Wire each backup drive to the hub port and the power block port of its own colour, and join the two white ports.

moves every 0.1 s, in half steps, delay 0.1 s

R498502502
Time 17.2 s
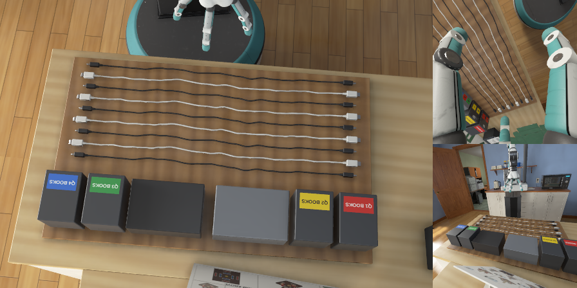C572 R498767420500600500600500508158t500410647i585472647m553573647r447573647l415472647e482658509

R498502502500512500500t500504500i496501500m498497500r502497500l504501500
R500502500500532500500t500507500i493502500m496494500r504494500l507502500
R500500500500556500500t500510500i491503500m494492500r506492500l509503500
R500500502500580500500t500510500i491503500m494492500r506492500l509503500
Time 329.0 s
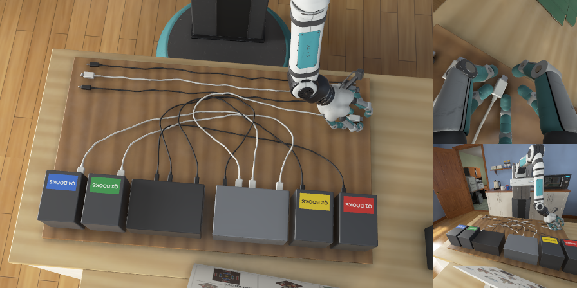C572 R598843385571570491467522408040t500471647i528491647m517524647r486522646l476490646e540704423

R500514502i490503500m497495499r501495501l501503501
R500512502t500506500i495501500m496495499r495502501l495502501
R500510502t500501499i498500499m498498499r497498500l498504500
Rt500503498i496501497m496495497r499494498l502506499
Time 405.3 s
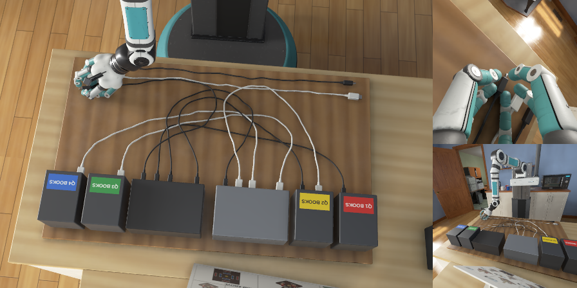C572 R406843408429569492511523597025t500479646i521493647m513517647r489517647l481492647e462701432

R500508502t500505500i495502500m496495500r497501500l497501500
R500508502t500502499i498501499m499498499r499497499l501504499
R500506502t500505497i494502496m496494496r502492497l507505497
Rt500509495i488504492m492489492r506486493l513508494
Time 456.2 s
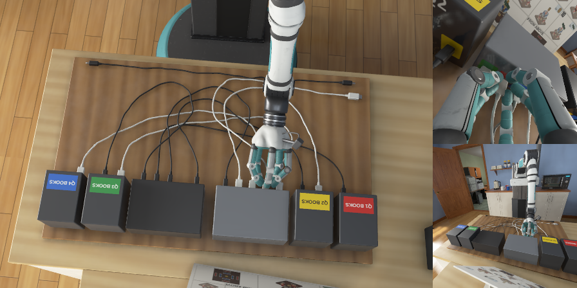C572 R532835335489543410406526524020t500482646i516494647m511514646r493516646l485490646e532711419

Rl519535478
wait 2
R495496478l518535479
R495498478r495460478
R495500478
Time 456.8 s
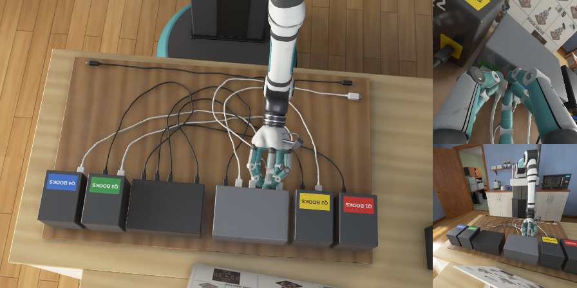C572 R532835335489543410406526524019t500482646i516494647m511514646r493516646l487489646e531711419

Rr495461478
Rr494462479l516535480
R497500486
Rl515535481
Rr493462479
Rt500498500i502500500m501502500r492464480l512535482
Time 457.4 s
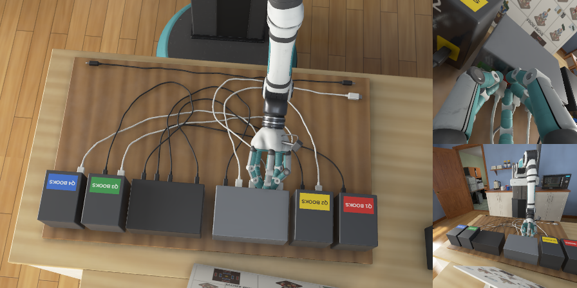C572 R532835334489542410406526523019t500482646i516494647m511514646r494515646l488489645e531712419

R498500490t500495500i506499500m503505500r489468481l508534483
R498500492t500492500i509497500m505507500r485471483l503533485
R499500496t500490500i513496500m506509500r482475484l498531486
R498500500t500490500i518494501m507509500r479479486l493529488
R499502504t500491500i519494502r480480487l493529489
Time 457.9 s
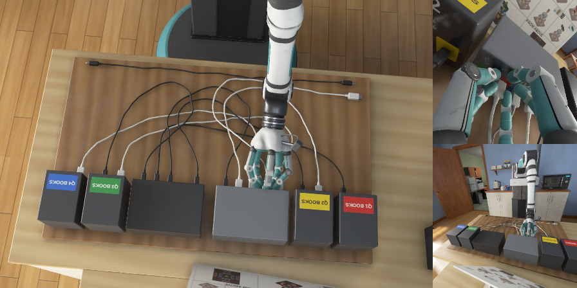C572 R532834333489541410406526523031t500475646i519494644m515520646r489517644l484490644e531712419

R498504511t500490502i520493504r482481489l494530490
R500504518t500490503i521493506r483481491l494529492
R501504522i520493506r484482492l495528492
R500500529t500501500i506498504m498497499r498496500l499509500
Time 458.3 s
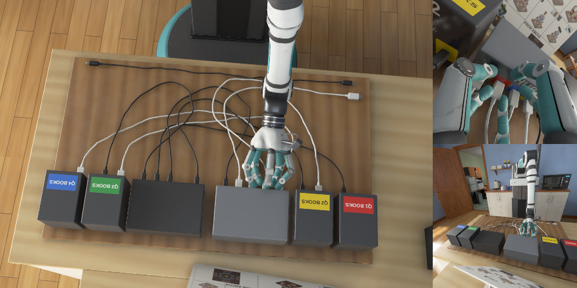C572 R532834333489540409406527523045t500468645i526491642m519526646r481519643l474491643e531711419

R500498539t500508497i489504497m494492497r506497499l506502499
R501486541t500511497i482506495m493490496r511497499l511498499
R502476530t500509497i485505495m494492496r510500499l510494499
R502472530t500496502i502499502m504506503r498509504l494494504
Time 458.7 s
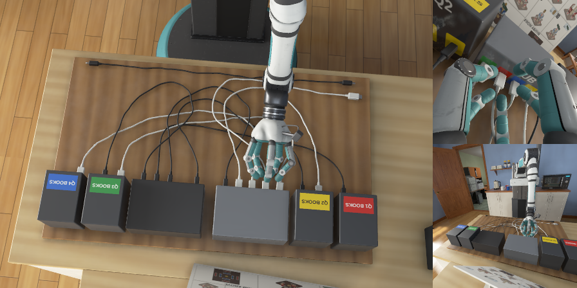C572 R532832340489541409406527523037t500471645i529491644m515520644r482518643l475496643e532708420

R502466530m506509504
R506458538502496500500l491497503
R510454547502488500500
R517456550504478499500
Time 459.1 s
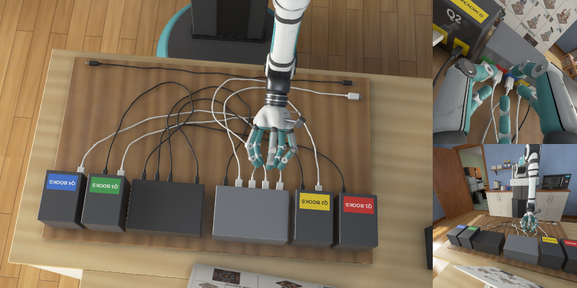C572 R533824347490542410406527522047t500468647i530490646m518525646r481525646l470491646e534699422

R520466547506470501500
R524478546508466500500
R527486549508464500500
R529490551508464500500
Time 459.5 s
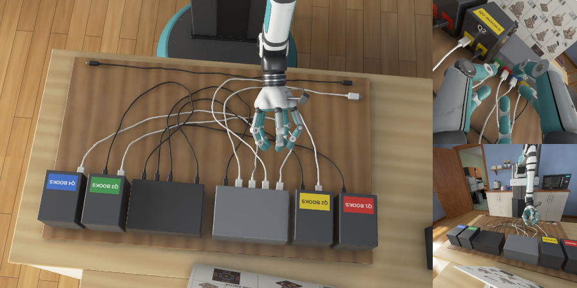C572 R538817357508545411403526505049t500467647i531490646m519526647r481526647l469490646e530688425

R529494551508464500500
R529498549508464500500
R529498549507464503500
R529498549507462503500
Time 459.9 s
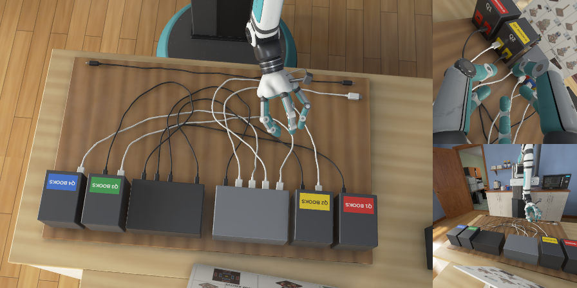C572 R545815368530551419405526481049t500467647i531490646m519526647r481526647l469490646e525683426

R529500549507462503500
R529500549507464503500
R531500549507464505500
R531500549507464505500
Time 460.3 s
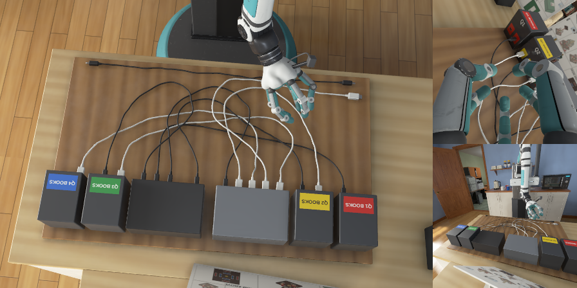C572 R553815378549555432413525458050t500467647i531490646m519526647r481526647l469490646e521679427

R531502549507464505500
R531504549505464505500
R531504549505464505500
R533506548505464505500
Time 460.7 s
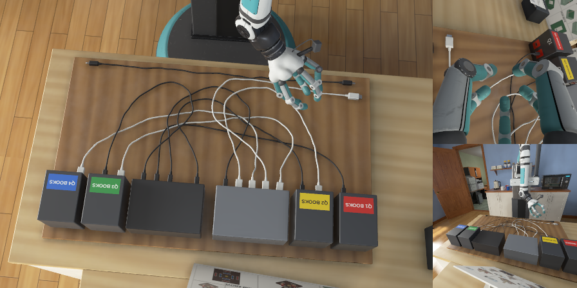C572 R560815389562560450426524437050t500467647i531490646m519526647r481526647l469490646e520676429

R532508546506464507500
R534512544504464507500
R534516542504464507500
R535528540503466505500
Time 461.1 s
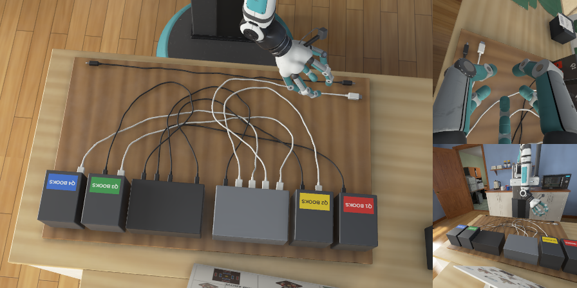C572 R567817400569565469443523421050t500467647i531490646m519526647r481526647l469490646e522675430

R533538532503468505500
R528548518503476505500
R522550508501486504500
R517544503
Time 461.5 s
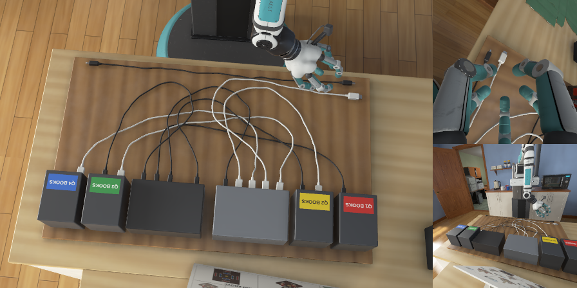C572 R575824406571569487462522410050t500467647i531490646m519526647r481526647l469490646e527681428

R511534502
R504518501
hold
hold
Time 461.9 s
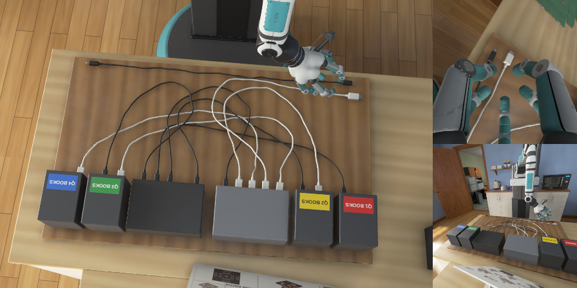C572 R578831407571569488464522409050t500467647i531490646m519526647r481526647l469490646e530687425

R516504499
R536508494500498500500
R553514491500496500500
R563516487500494500500
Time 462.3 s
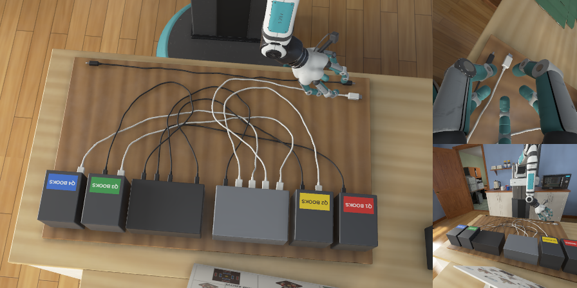C572 R581832406571569489464522409050t500467647i531490646m519526647r481526647l469490646e533688426

R565520486
R559524487
R541530491
R524536497
